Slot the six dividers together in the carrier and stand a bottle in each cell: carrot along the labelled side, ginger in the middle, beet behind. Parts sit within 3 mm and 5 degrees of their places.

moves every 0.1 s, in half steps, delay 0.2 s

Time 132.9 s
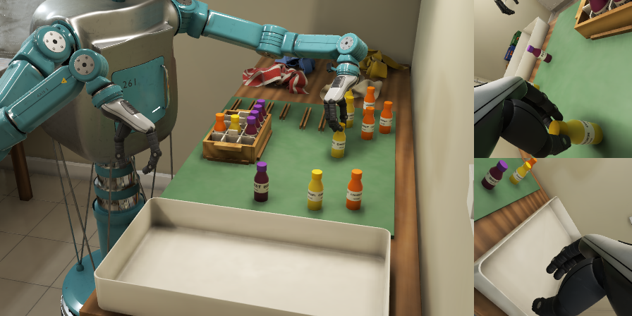C527 R446638515492597475596500471042t515518624i521575626m504575626e366628522 L572661618520596483564500577020t515475625i521438626m504440626e528622688

L482454505500504500500t501490498i499506498
L466436511500508500500t501490498i499507498m500504499
L441432519500514500500t501489498i499508498m500505498
L419440526500520500500t501488497i499509497
L403450530500522502500t501486497i499510497e493492560
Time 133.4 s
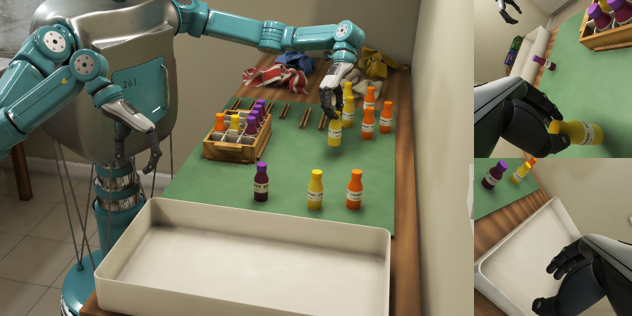C527 R446638515492597475596500471042t515518624i521575626m504575626e366628522 L567651620520596482566500575018t515472624i521439626m504439626e528619691

L399456530500522502500t501486496
L397462530500522502500i500509497
L397462530500522502500
L395462533500522502500
L395462533500522502500
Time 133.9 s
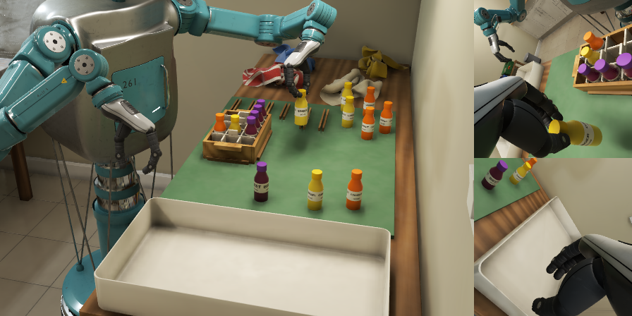C527 R446638515492597475596500471042t515518624i521575626m504575626e366628522 L541638627517596479580499561018t515472624i521439626m504440626e526617706

L395466533500522502500
L395474531500522502500e491484528
L399492530500522504500e489488528
L409510528500520504500e487496529
L433536519500514502500e485506527
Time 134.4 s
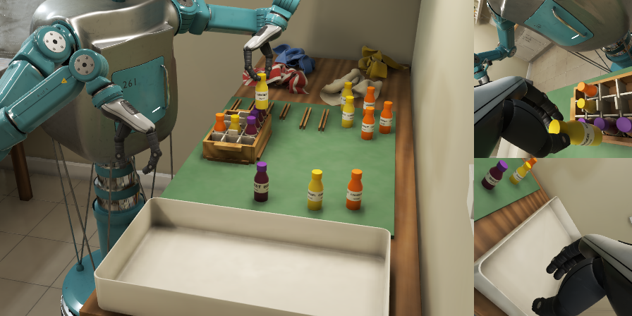C527 R446638515492597475596500471042t515518624i521575626m504575626e366628522 L514630636513596476590499544018t515472624i522439626m504440626e523614716

L460554510500510502500e485510523
L482550505e489510515
L494534502
L500518500
L500506500
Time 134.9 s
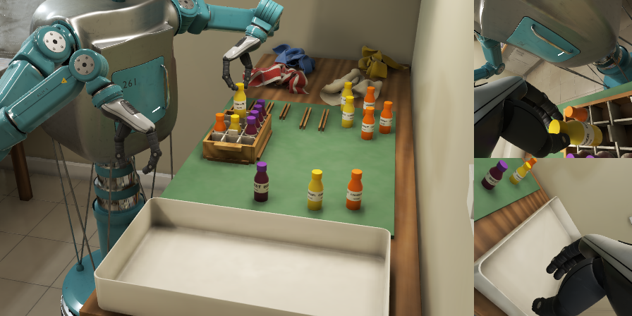C527 R446638515492597475596500471042t515518624i521575626m504575626e366628522 L501641639509597476594500535018t515472624i522439626m504440626e519616723

hold
hold
hold
L500502498504500502500
L500506496506500504500
L500518496
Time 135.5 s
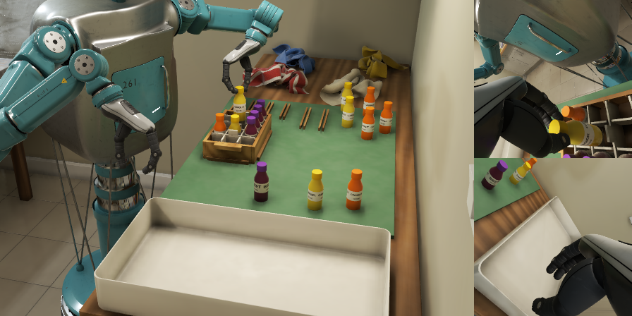C527 R446638515492597475596500471042t515518624i521575626m504575626e366628522 L501642639509597476594500535018t515472624i522439626m504440626e519616723

L498532500502500500500
L498550502
L500560500
L502558500
L500546500
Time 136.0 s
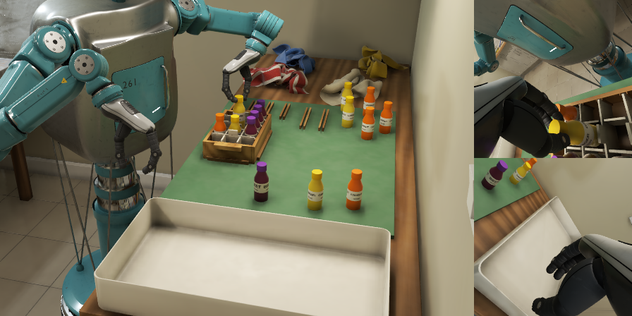C527 R446638515492597475596500471042t515518624i521575626m504575626e366628522 L501652639508597479594500535018t515472624i522439626m504440626e518619723

L500528500
L500514500
L500506500
hold
hold
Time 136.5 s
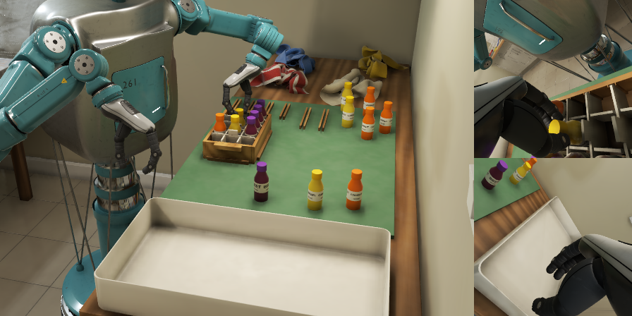C527 R446638515492597475596500471042t515518624i521575626m504575626e366628522 L501659639508597479594500535018t515472624i522439626m504440626e517621724

L500500500t500490498i499507498m500504499
Lt500497499i500502499m500501499
Lt500501500i500499500m500499500
Lt500501500i500499500
Lt500501500i500498500m500498500
L500498500t500502500i500498500m500497500
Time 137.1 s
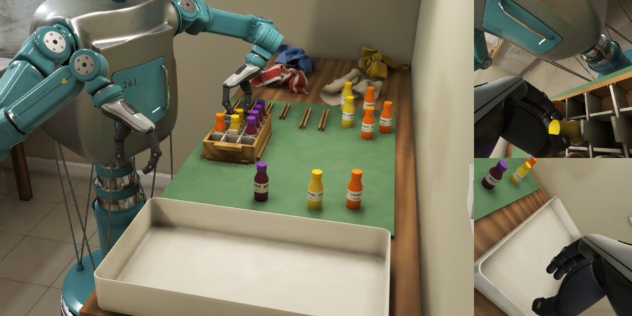C527 R446638515492597475596500471042t515518624i521575626m504575626e366628522 L501659639508597479594500535021t515474625i522438626m504438626e517621724

L500488500t500505500i500493500m500492500
L500478500t500510500i500488500m500488500
L508468504500498500500t500508500m500489500
L520462509500496500500t500503500
L547470518500490500500
L573484525500482500500
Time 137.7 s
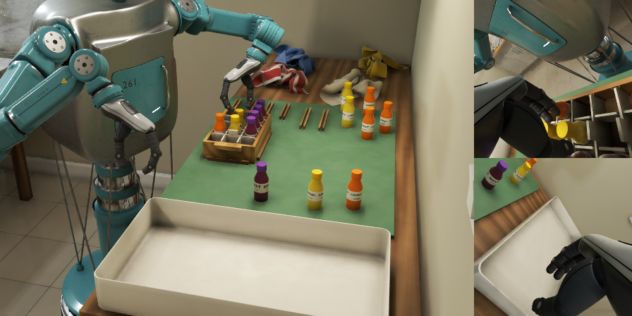C527 R446638515492597475596500471042t515518624i521575626m504575626e366628522 L502654640508597479593500536042t515483625i522426626m504426626e518620724

L592494534500474500500
L600498538500468500500
L604500538500466498500
L606500537500464498500
L606500537500464498500
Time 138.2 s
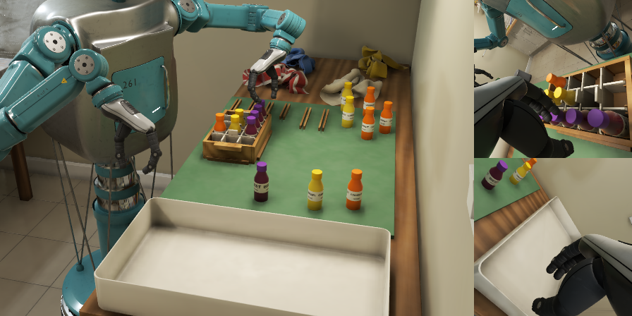C527 R446638515492597475596500471042t515518624i521575626m504575626e366628522 L526651648513597481582500557042t515482625i522425626m504424626e514612732

L606500537500464498500
L604500538500466498500
L604498538500466496500
L606498537500464496500e509500488
L606500537500464498500
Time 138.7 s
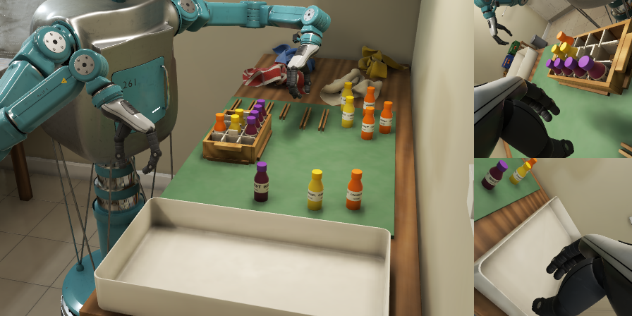C527 R446638515492597475596500471042t515518624i521575626m504575626e366628522 L552650658518597485562501578042t515482625i522425626m504424626e513610733

L606500537500466498500
L602502536500468498500
L593504530502474498500
L577508525502482498500
L549514514502490498500
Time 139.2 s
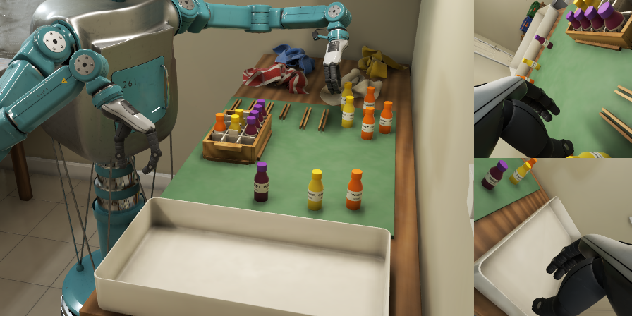C527 R446638515492597475596500471042t515518624i521575626m504575626e366628522 L579650668523597490536501593042t515482625i522425626m504424626e518613727

L522518507
L508512502
L502504500500500498500
L500500498
hold
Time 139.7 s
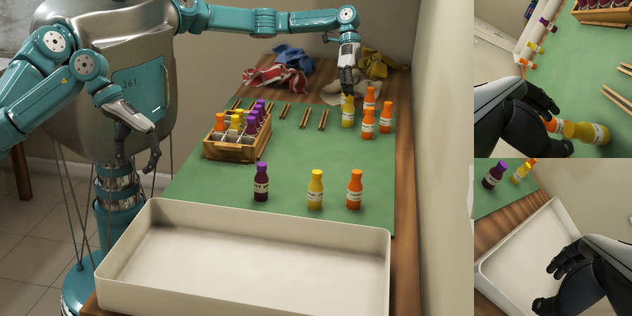C527 R446638515492597475596500471042t515518624i521575626m504575626e366628522 L588653671524597493530500596042t515482625i522425626m504424626e522615719

hold
L500516498t500493500i499507500m500506500
L500532498500500498500
L500538498t500494500i500507500m500506500
L500532500t500495500i500507500m500506500
L500520500t500495500i500507500m500506500
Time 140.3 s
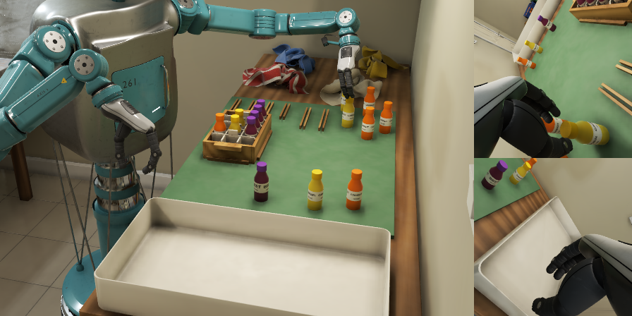C527 R446638515492597475596500471042t515518624i521575626m504575626e366628522 L588657671525597492529500596033t515477625i521430626m504428626e521616720

Li500507500m500506500
L500502500t500498500i500507500m500506500
Lt500500499i500502499m500506499
Lm500506500
Lt500498500i500503499m500501500
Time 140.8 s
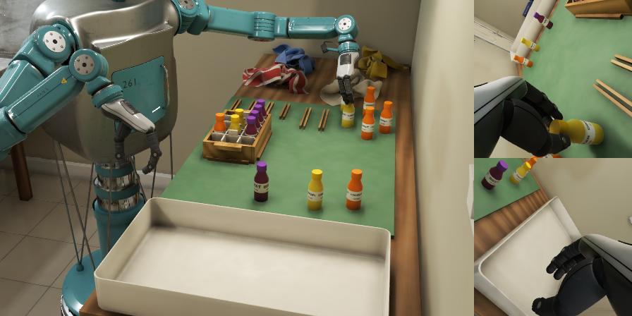C527 R446638515492597475596500471042t515518624i521575626m504575626e366628522 L588661671525596492530500596021t515473625i521437627m504437626e521618720

Lt501492499i500508499m500501499
L500498500t501487498i500510498m500502498
L500490500t501488497
L496478500i499509497
L478460495500506500500m501503499
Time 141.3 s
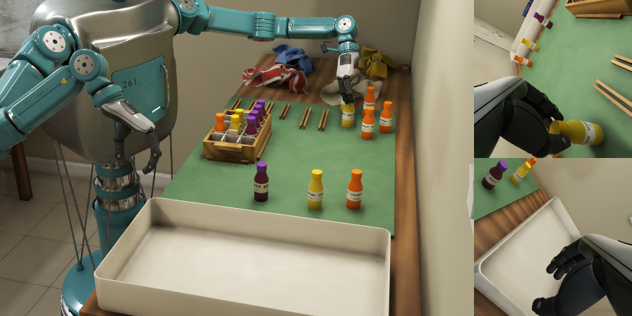C527 R446638515492597475596500471042t515518624i521575626m504575626e366628522 L588661671525596492530500596018t515473625i522439626m504440625e521618720

L455446488500514500500
L429446483500524500500t502487497i499510497
L409452480500532500500t502486496i499511496m500504498e478472545
L399458478500536502500t502485496e478468543
L397462476498538502500
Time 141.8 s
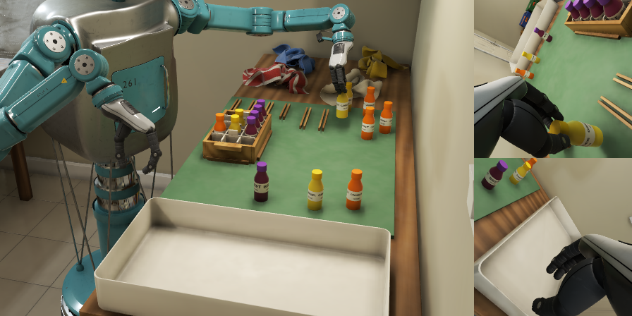C527 R446638515492597475596500471042t515518624i521575626m504575626e366628522 L577650668525596490541499591018t515473625i522440626m504440625e517612728

L397462474498540502500
L395462475500540502500
L397462474500538502500
L397462474500538502500
L397462476498540502500
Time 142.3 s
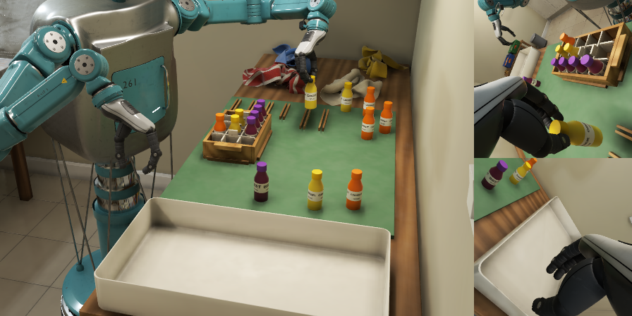C527 R446638515492597475596500471042t515518624i521575626m504575626e366628522 L552640662520596483567499574017t515472624i522440626m504440625e513607734

L397462474498540502500
L395468475498538502500
L395474473500538502500
L401492474500536502500
L411514476500532502500
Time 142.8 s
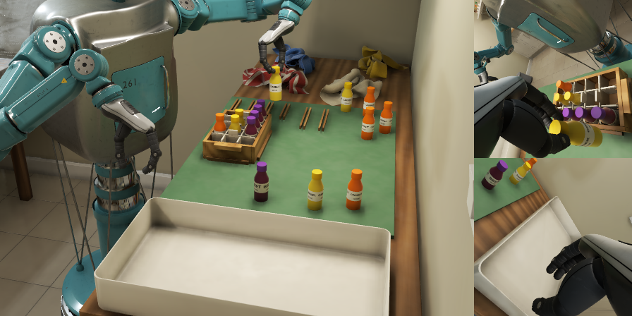C527 R446638515492597475596500471042t515518624i521575626m504575626e366628522 L525631655513596477588499547017t515472624i522440626m504440625e513606735

L435538483498524502500
L460554490498516502500
L482548497500508502500
L494532500
L500516500
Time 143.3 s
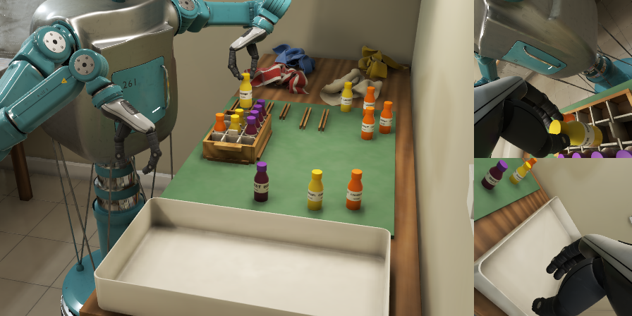C527 R446638515492597475596500471042t515518624i521575626m504575626e366628522 L505637650507597475597499524017t515472624i522440626m504440625e516611731

L500506500
hold
hold
L500502498504500502500
L498506498506500504500
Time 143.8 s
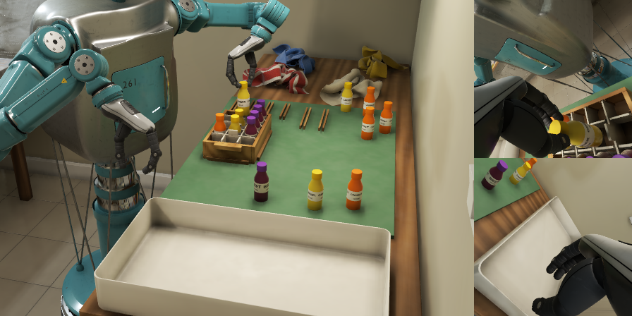C527 R446638515492597475596500471042t515518624i521575626m504575626e366628522 L504642650506597475597500523017t515472624i522440626m504440625e515612731

L498518498506500504500e504504494
L500530500
L500548500
L500562500
L500558500
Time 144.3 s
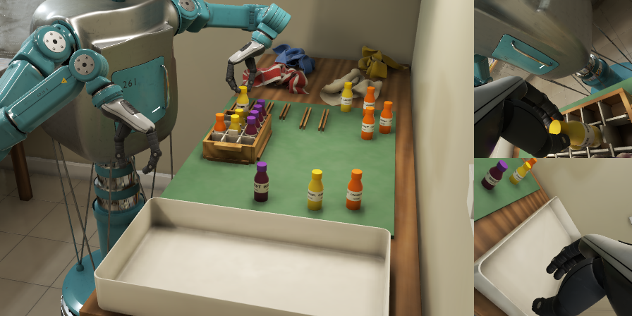C527 R446638515492597475596500471042t515518624i521575626m504575626e366628522 L504647650504598479597501523017t515472624i522440626m504440625e516613730

L500544500
L500528500
L500516500
L500506500
hold
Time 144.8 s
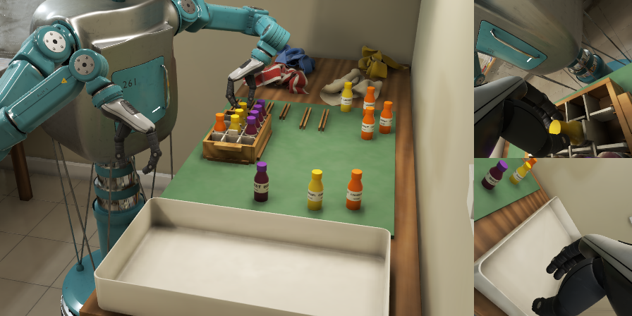C527 R446638515492597475596500471042t515518624i521575626m504575626e366628522 L504659650504598479597501523017t515472624i522440626m504440625e514616731

hold
Lt502489497i499509497m500502499
Lt501496499i500503499m500501500
Lt500501500i500499500m500499500
Lt500501500i500499500
Lt500502500i500498500m500498500
Lt500502500i500498500m500497500
L500490500t500505500i500493500m500492500
L502478502t500509500i500487499m500488500
L508466506500498500500m500489500
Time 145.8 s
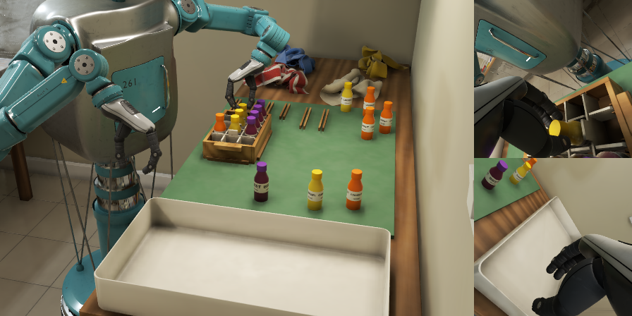C527 R446638515492597475596500471042t515518624i521575626m504575626e366628522 L504659650504598479597501523024t515476624i522437626m504437625e514616731

L519462511500494500500t501503500i499493499
L543472526500488498500
L566486539500480498500
L578494547498470500500
L580498549498464500500
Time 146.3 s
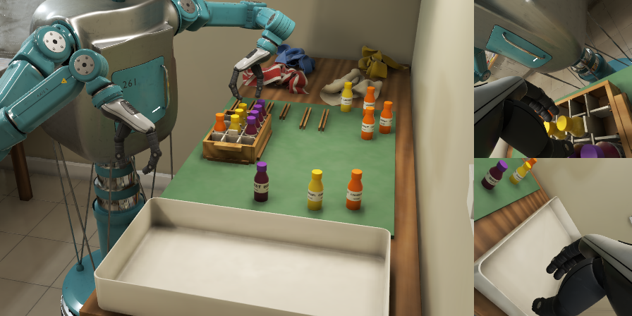C527 R446638515492597475596500471042t515518624i521575626m504575626e366628522 L510651654506598479596500529043t515482624i521424625m504425625e513611734

L582498550500462498500
L582500548500462498500
L582500548500462498500
L582500550500462498500
L582498550500460498500
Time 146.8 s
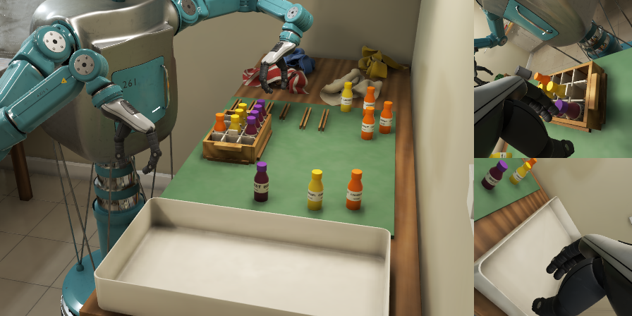C527 R446638515492597475596500471042t515518624i521575626m504575626e366628522 L532651667513597481581501559043t515482624i521424625m504425625e506597742

L582498548500460498500
L580500547500462498500
L582500548500462498500
L582500548500462498500
L582500546500462498500
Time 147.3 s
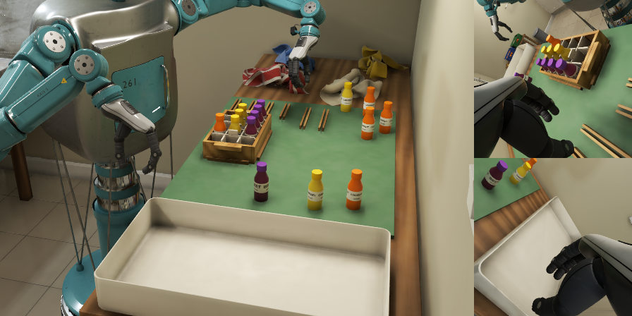C527 R446638515492597475596500471042t515518624i521575626m504575626e366628522 L554650680520597486556500583043t515482624i521424625m504425625e504593744

L582500546500462498500
L582498548500462498500
L584498548502462496500
L586500548502462496500
L580504547500470498500
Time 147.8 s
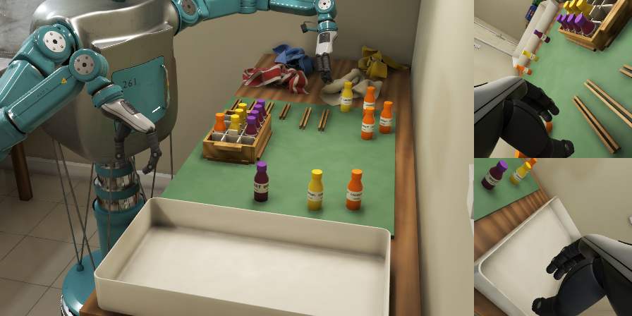C527 R446638515492597475596500471042t515518624i521575626m504575626e366628522 L578650695525597494521500598043t515482624i521424625m504425625e508601741

L568508539500480498500
L545514522502490498500
L520518509
L506512504502498500500
hold
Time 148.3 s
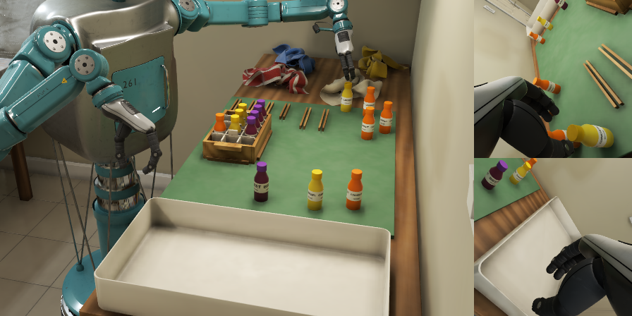C527 R446638515492597475596500471042t515518624i521575626m504575626e366628522 L593653703526597498504501600043t515482624i521424625m504425625e515610732

hold
hold
L500518500t500494500i500504500m500505500
L500534500502500498500
L502538498t500494500i500504500m500505500
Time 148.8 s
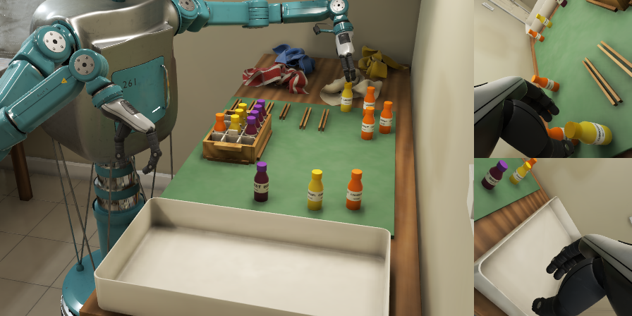C527 R446638515492597475596500471042t515518624i521575626m504575626e366628522 L593653703526597499504500600042t515482624i521424625m504425625e515610731

L500532498t500495500i500504500m500505500
L500520500t500496500i500504500m500505500
Lt500496500i500504500m500505500
Lt500495500i500504500m500505500
Li500504500m500505500
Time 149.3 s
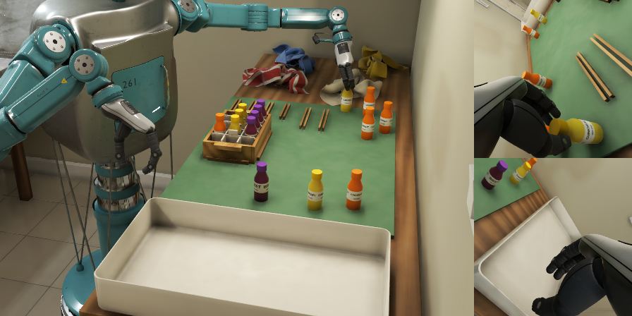C527 R446638515492597475596500471042t515518624i521575626m504575626e366628522 L593661703527596500504499600026t516474625i521431625m504433625e515613731

Lt499495500i500504500m500505500
Lt499501500i500502501m500501500
Lt500494498i500502499m501501499
Lt501489496i500504498m501503498
L498490498t501485496i500507498m500504498
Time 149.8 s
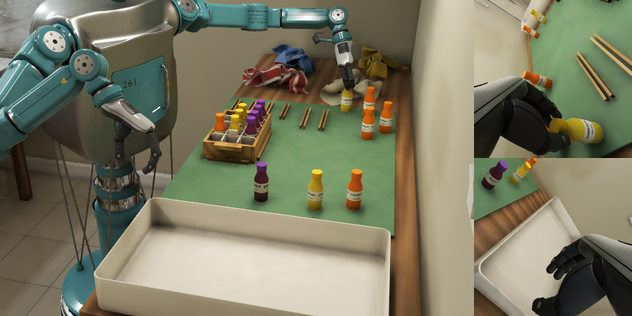C527 R446638515492597475596500471042t515518624i521575626m504575626e366628522 L593661703527596500504499600020t515472625i521435626m504438626e515613731

L494478496500502500500i500507498m500505498
L476468489500506500500t501488497i500508498e483472527
L451464478498514500500e472456543
L429464467500524500500
L414468460500532502500
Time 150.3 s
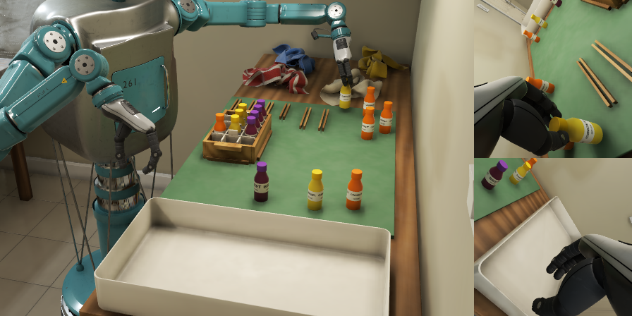C527 R446638515492597475596500471042t515518624i521575626m504575626e366628522 L590656702527596499507499600018t516469624i521435625m504437625e513610734

L410470458500536502500
L410470458498538502500
L410468458498540502500
L410468458498540502500
L412470458498538502500
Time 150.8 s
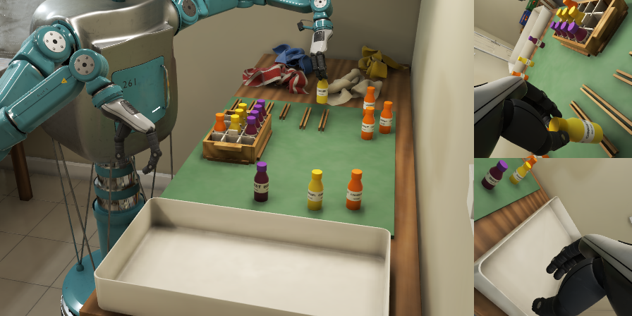C527 R446638515492597475596500471042t515518624i521575626m504575626e366628522 L567648691525596492536499593018t516469624i521435625m504437625e504594744

L412470458500538500500
L412470458500540500500
L412468458500540502500
L412468458498538502500
L412468458498538502500
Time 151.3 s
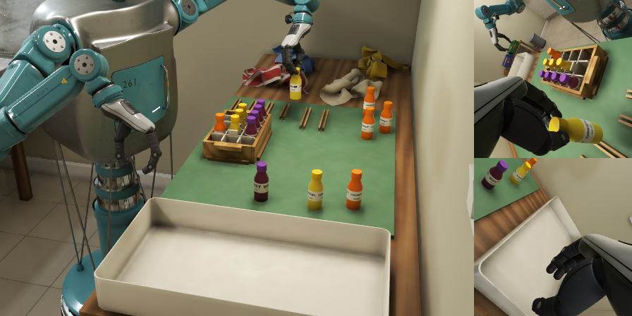C527 R446638515492597475596500471042t515518624i521575626m504575626e366628522 L542639678520597483568498573018t516469624i521435625m504437625e498584747

L412470458500538502500
L414470458500538502500
L414474458500536502500
L416480460498532502500
L431496467498524500500
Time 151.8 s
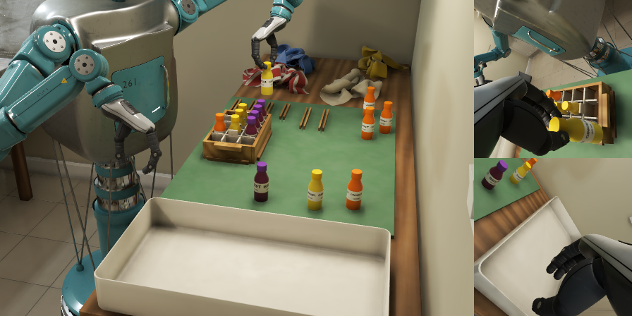C527 R446638515492597475596500471042t515518624i521575626m504575626e366628522 L521632668514597478587499549018t516469624i521435625m504437625e499585746

L449514474500514500500
L471538485500506502500
L490552494
L500546500
L500532500
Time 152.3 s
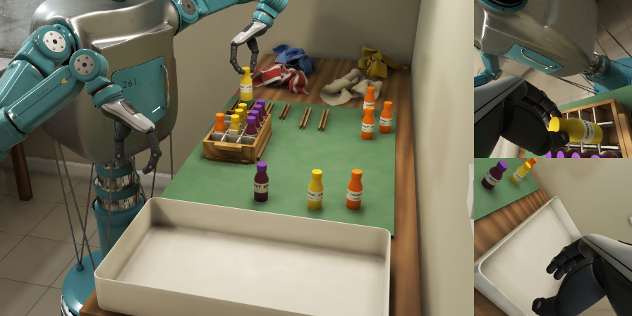C527 R446638515492597475596500471042t515518624i521575626m504575626e366628522 L507636661510597476594499535018t516469624i521435625m504437625e503591744

L500516500
hold
hold
hold
L504502500498502502500
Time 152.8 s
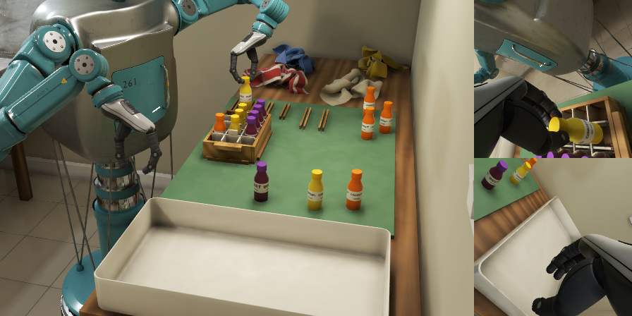C527 R446638515492597475596500471042t515518624i521575626m504575626e366628522 L507642662509597476594500535018t516469624i521435625m504437625e503591744

L508506498498502504500
L506518498
L502532500
L498548500
L500558500
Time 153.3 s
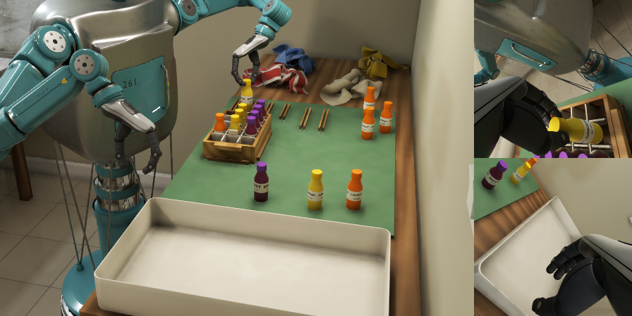C527 R446638515492597475596500471042t515518624i521575626m504575626e366628522 L508645661507597475594502534018t516469624i521435625m504437625e504593744

L500556500
L500544500
L500528500
L500516500
hold
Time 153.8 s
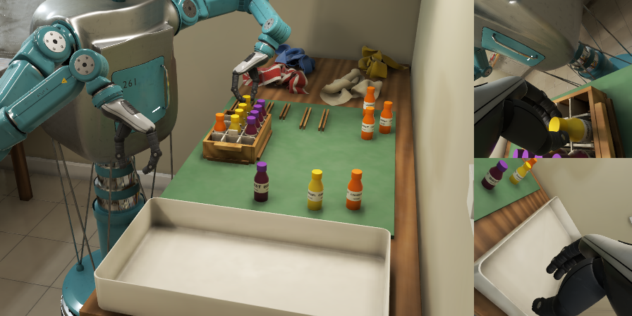C527 R446638515492597475596500471042t515518624i521575626m504575626e366628522 L508658661507597475594502534018t516469624i521435625m504437625e505597743

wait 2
L500500500500498500500t501494499i499504499m500503499
Lt499500500i500501500m500501500
Lt500501500i500499500m500499500
Lt500501500i500498500m500498500
Lt500501500i500497500m500497500
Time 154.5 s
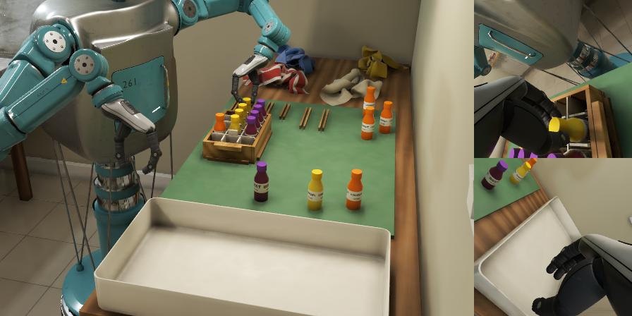C527 R446638515492597475596500471042t515518624i521575626m504575626e366628522 L508659661508597475594502535019t516470625i521435625m504437625e505597743

L500498500t500502500i500497500m500497500
L500490500t500509500i500492500m500491500
L502478500t500510500i500492500m500490500
L508466500500498500500i500495500
L520462497500496500500
L550472492500486500500
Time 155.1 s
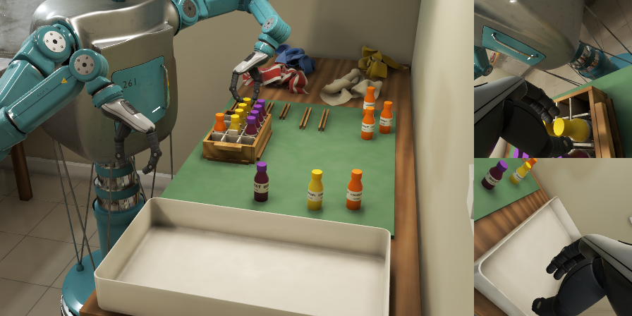C527 R446638515492597475596500471042t515518624i521575626m504575626e366628522 L508656661508597475594501535038t516479625i521425625m504426626e505596743

L576486489500478500500
L590494488502470500500
L591498486502464500500
L593500486500462500500
L593500486500460498500
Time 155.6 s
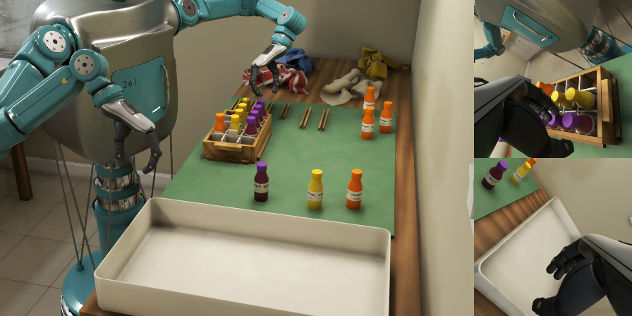C527 R446638515492597475596500471042t515518624i521575626m504575626e366628522 L525651659512597478586501552042t515481625i521425625m504424626e507601741

L593498486500460498500
L593498486500460498500
L595500484502462498500
L595500484502462498500
L595500484502460498500
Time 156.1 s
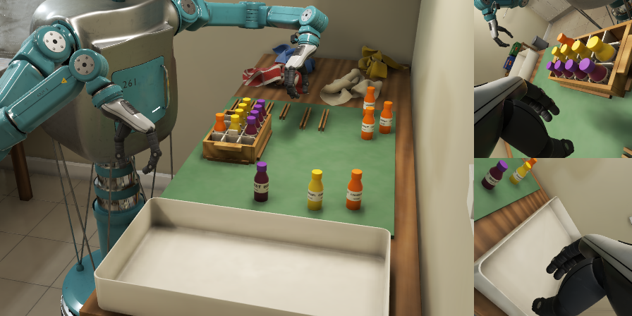C527 R446638515492597475596500471042t515518624i521575626m504575626e366628522 L552650655519597484559501580042t515481625i521425625m504424626e514613732

L595500486500460498500
L593500486500460496500
L595500486502460496500
L597498484502460498500
L597500484502462498500
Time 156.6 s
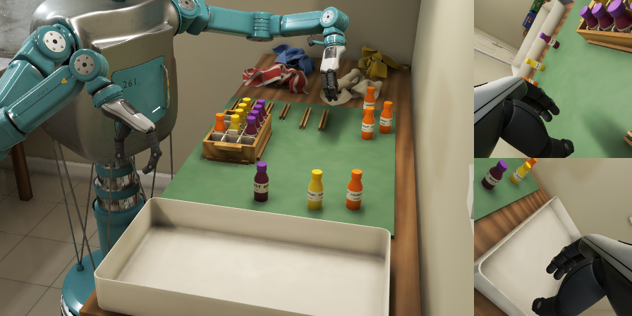C527 R446638515492597475596500471042t515518624i521575626m504575626e366628522 L575650652523597492531501595042t515481625i521425625m504424626e519618722

L591504486500470496500
L580508489500478496500
L552514492
L526518497502494498500
L510512502
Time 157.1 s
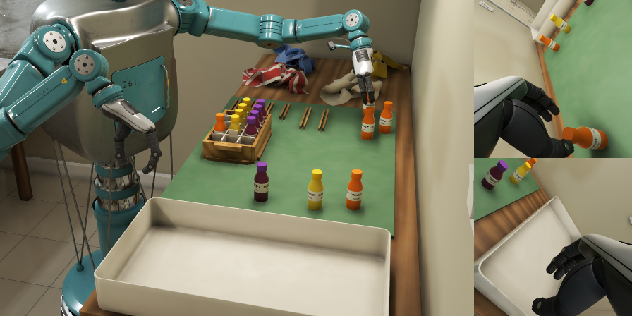C527 R446638515492597475596500471042t515518624i521575626m504575626e366628522 L597652649524597498505501600042t515481625i521425625m504424626e527618704

hold
hold
L500502500
hold
L500508498500502498500t500494500i500505500m500506500
L500524498
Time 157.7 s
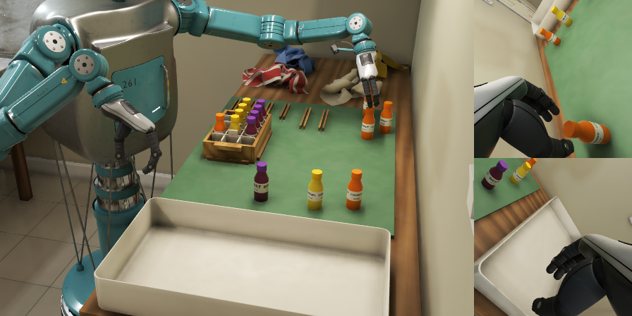C527 R446638515492597475596500471042t515518624i521575626m504575626e366628522 L599654648525597499503500600042t515481625i521425625m504424626e528617700

L500534498t500494500i500505500m500506500
L502534498t500495500i500505500m500506500
L502526498t499495500i500505500m500506500
L500512500t499495500i500505500m500506500
Lt500495500i500505500m500506500
